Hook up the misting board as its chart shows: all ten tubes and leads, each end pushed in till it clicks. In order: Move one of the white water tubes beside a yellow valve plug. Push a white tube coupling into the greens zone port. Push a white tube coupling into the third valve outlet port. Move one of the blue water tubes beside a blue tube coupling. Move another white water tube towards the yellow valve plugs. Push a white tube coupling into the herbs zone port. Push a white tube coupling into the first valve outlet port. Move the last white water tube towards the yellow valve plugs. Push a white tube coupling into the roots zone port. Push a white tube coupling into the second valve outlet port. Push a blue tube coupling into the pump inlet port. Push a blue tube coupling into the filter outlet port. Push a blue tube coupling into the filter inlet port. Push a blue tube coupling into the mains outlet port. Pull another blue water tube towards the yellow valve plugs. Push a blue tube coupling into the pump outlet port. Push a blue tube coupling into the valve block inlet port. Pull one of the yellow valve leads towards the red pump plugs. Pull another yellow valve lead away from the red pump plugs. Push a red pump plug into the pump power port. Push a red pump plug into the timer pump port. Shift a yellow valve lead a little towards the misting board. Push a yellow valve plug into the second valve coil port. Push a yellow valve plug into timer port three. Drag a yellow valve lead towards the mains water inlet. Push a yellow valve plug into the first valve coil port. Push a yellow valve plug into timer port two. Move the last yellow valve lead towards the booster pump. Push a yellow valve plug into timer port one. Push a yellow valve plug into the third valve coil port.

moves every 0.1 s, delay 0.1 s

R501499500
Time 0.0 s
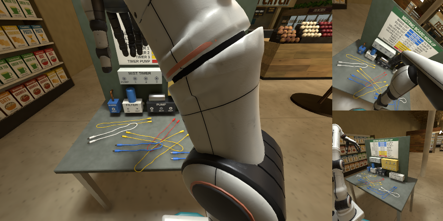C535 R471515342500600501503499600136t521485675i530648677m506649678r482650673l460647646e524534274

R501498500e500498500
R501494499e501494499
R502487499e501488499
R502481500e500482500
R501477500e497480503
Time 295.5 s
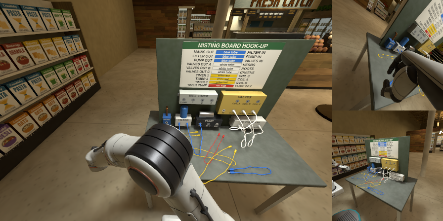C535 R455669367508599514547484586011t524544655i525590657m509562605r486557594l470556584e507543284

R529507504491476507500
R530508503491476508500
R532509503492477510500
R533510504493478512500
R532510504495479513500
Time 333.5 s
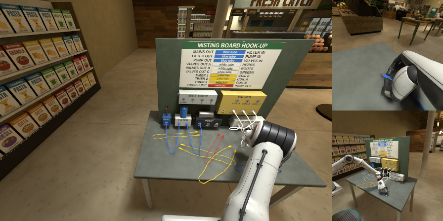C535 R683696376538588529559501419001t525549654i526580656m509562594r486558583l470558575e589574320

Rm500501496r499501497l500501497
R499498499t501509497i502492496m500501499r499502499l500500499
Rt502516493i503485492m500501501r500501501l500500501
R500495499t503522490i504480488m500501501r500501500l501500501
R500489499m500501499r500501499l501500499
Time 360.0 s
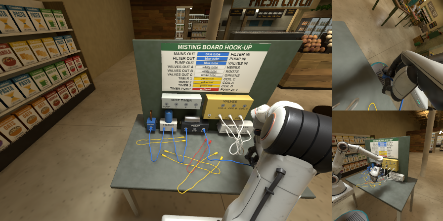C535 R615651344479598504539512409000t523551654i526579657m509564589r486561580l469560572e561538290

R471483538508476489500
R471486541508476490500
R473488544508476490500
R474490548508477489500
R474491551508477490500
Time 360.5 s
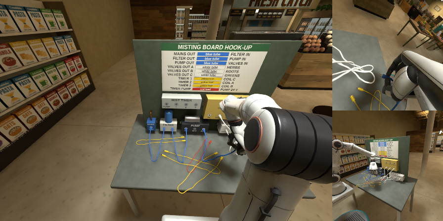C535 R601643367497599511578510438000t523551654i526579657m509564589r486561580l469560572e549535285

R476493552508477491500
R477495553509478491500
R479497553509479491500
R481497552508480491500
R485497549507481492500
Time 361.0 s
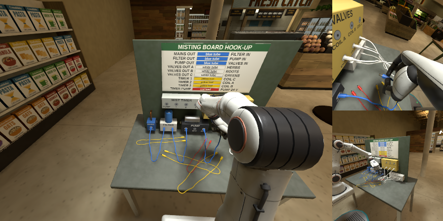C535 R588640396507597525597499476000t523551654i526579657m509564589r486561580l469560572e545537291

R489499543507484493500
R494499533505489496500
R497499524504494498500
R500499513
hold
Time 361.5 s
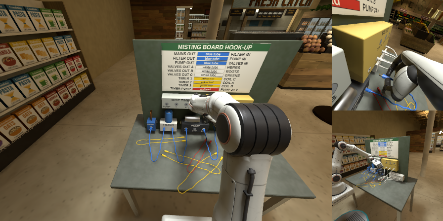C535 R583640416510593534600491497000t523551654i526579657m509564589r486561580l469560572e543540298

R502499499
hold
hold
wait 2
R501500498
hold
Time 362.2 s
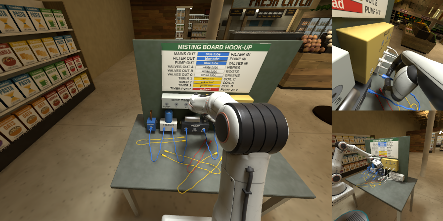C535 R583640416510593535600491496000t523551654i526579657m509564589r486561580l469560572e544540298

R501499499
hold
hold
R501499508502500495500
R501499517504500491500
R501500517503500493500
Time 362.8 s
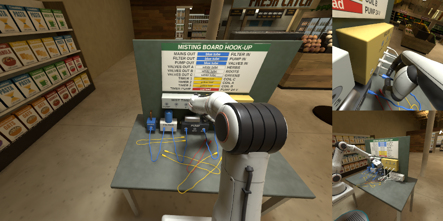C535 R584640419514592537599486496000t523551654i526579657m509564589r486561580l469560572e543541301

R501499512
R501498507
R500498504
R500499503
R500499504
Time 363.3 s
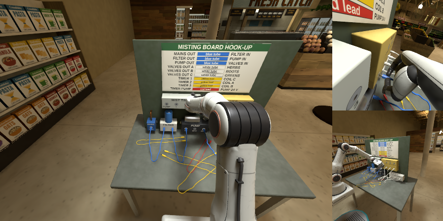C535 R584640424518591538598482496000t523551654i526579657m509564589r486561580l469560572e542543304

hold
hold
hold
hold
R500498501
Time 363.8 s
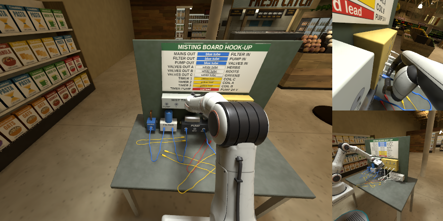C535 R584639425518590539598482496000t523551654i526579657m509564589r486561580l469560572e542544305

R500497502
R500498503500501500500
R499499505499502500500
R499498507499503500500
R499499507499504500500
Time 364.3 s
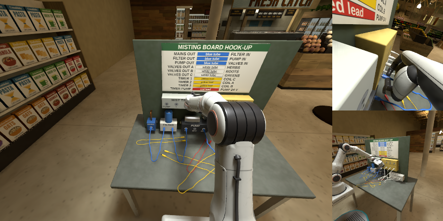C535 R584639427519591537598482492000t522551654i526579657m509564589r486561580l469560572e542545308

R500499508500503500500
R500499510501503500500
R501499510
R501499509
hold
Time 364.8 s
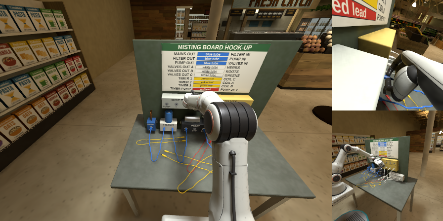C535 R584639429521591537598483488000t520552654i526579657m509564589r486561580l469560572e542547311

hold
hold
R500499503
R500499499t505517492i503482490
Rt501506498i501494497
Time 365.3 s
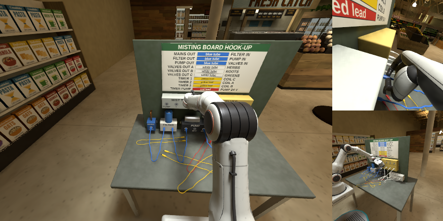C535 R584639428521591537598483488000t522551654i529579657m509564589r486561580l469560572e542547310

Rt498500500i498500500
R500499501t499499499i496501499
Rt500498500i499502500
Rt501497500
Rt501494501i498507500m500499503r500499502l500499502
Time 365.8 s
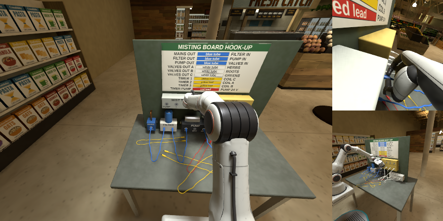C535 R584639428521591537598483488002t520549654i526582657m509564589r486561580l469560572e542547310

Rt503492501i498510499m500499508r500498506
Rt503496500i499507499m500498510r500498505l501497507
Rt503500500i500502500m500499510r500498509l501499504
Ri500499500m500500507l501498507
Rm500500503r500499506l501499506
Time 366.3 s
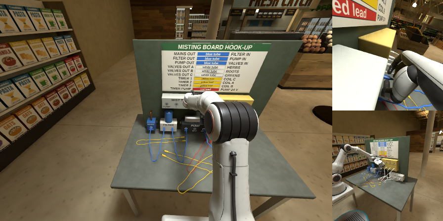C535 R584639428521591537598483488011t524544654i525590657m509561603r486557590l469557579e542547310

Rm500500503l501498504
Rr500500502l500500502
Rl500500501
R500499498
R500498493
R499496487
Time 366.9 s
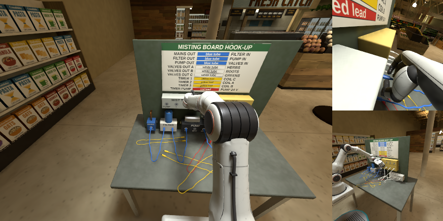C535 R584639427521591537598483488010t524544655i525590657m509561605r486557594l469555584e542546309

R498494480
R498491473
R497486460
R496480450
R496478450
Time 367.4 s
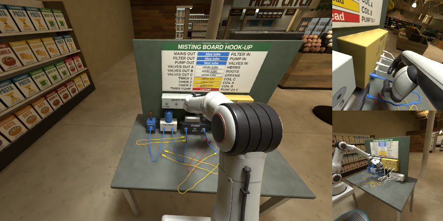C535 R583633409521590538598482488010t524544655i525590657m509561605r486557594l469555584e542537292

R498480456
R500485469
R501490481
R500495491
R500498496
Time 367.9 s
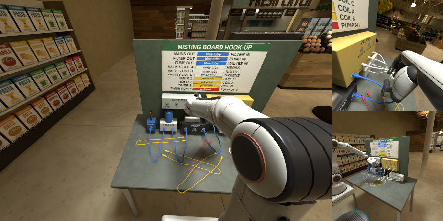C535 R582626395520590537598483488010t524544655i525590657m509561605r486557594l469555584e542533277

R500499498
R501499499500500500500
hold
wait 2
B498495500
B495485500
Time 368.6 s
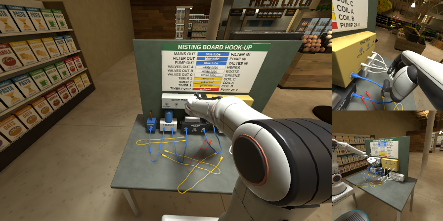C535 R582626395521591537598483488010t524544655i525590657m509561605r486557594l469555584e543533276

B492474500
B490464500
B487456500
B485449500
B483442500
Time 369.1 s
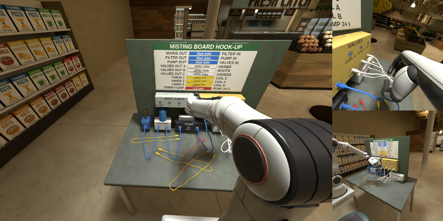C535 R583626394521591537598482488010t524544655i525590657m509561605r486557594l469555584e546533276

B481438500
B480436501
B481437501
B482439500
B483442500
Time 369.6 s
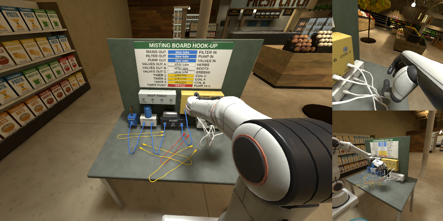C535 R582626395521591537598483488010t524544655i525590657m509561605r486557594l469555584e546533276

B484448500
B486454500
B488463500
B491472500
B495483500
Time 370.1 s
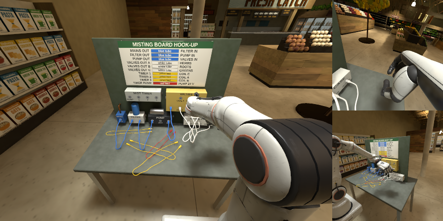C535 R582626395520591537598483488010t524544655i525590657m509561605r486557594l469555584e543533276

B498492500
hold
hold
hold
hold
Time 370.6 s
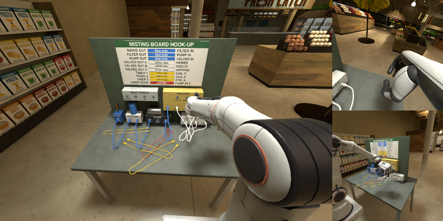C535 R582626395521591537598483488010t524544655i525590657m509561605r486557594l469555584e542533277

R490503496499497499500
R478507493498493499500
R463512489497485497500
R453517486495478496500
R448519485494475495500
